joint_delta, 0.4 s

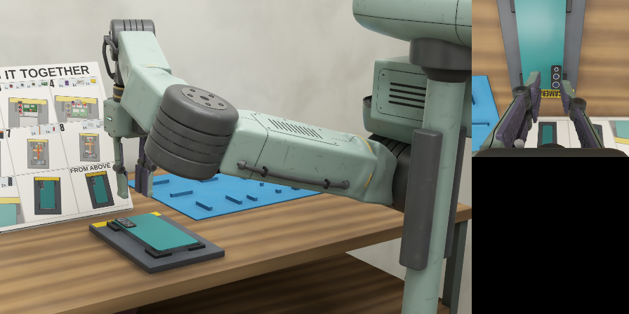R joints -80 104 75 109 72 99 -21, 638 174 94, 0 0 -100, 19 98 0, 27. Torso joints 617. Base. Camera -332 943 477, 67 -70 -26, -72 -70 3

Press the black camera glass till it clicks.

R493509469520477518476553 B500500500
